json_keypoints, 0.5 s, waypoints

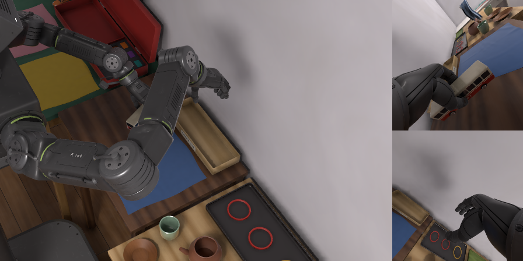R 519 -249 1264, 0 0 -100, 100 0 0, 50, tips 13 9 105, 18 72 106, 3 73 105, -10 73 102, -23 75 91. L 501 70 873, 9 -17 -98, -34 92 -19, 30, tips 12 -16 104, 17 -59 105, 3 -59 105, -11 -59 102, -23 -59 92. Base. Camera -61 -1050 2373, 35 51 -79, 85 -52 5
{"right": {"points": [519.1, -248.9, 1383.9, 483.6, -248.8, 1264.0, 554.0, -248.8, 1263.9], "thumb": [12.7, 9.2, 104.7], "index": [17.6, 71.8, 105.6], "middle": [3.4, 72.7, 105.4], "ring": [-10.4, 72.7, 102.3], "little": [-23.1, 75.0, 91.5]}, "left": {"points": [490.9, 89.7, 990.7, 492.6, 92.7, 868.2, 509.7, 46.8, 877.4], "thumb": [12.4, -16.3, 104.4], "index": [17.3, -58.8, 105.4], "middle": [3.0, -58.8, 104.8], "ring": [-10.9, -58.7, 102.2], "little": [-23.4, -59.2, 92.0]}, "base": [0.0, 0.0, 0.000]}

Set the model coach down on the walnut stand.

{"right": {"points": [518.8, -249.3, 1383.9, 482.1, -249.3, 1263.9, 555.3, -249.3, 1263.8], "thumb": [12.8, 6.9, 104.7], "index": [17.6, 72.6, 105.4], "middle": [3.4, 72.4, 105.3], "ring": [-10.5, 72.3, 102.3], "little": [-23.3, 73.9, 91.6]}, "left": {"points": [441.2, -10.8, 989.9, 452.9, -15.1, 869.2, 481.2, -34.3, 877.8], "thumb": [12.3, -30.8, 101.4], "index": [16.9, -50.8, 103.6], "middle": [3.2, -56.0, 104.1], "ring": [-10.4, -57.3, 102.1], "little": [-23.5, -59.1, 91.9]}, "base": [-0.1, 0.0, 0.000]}
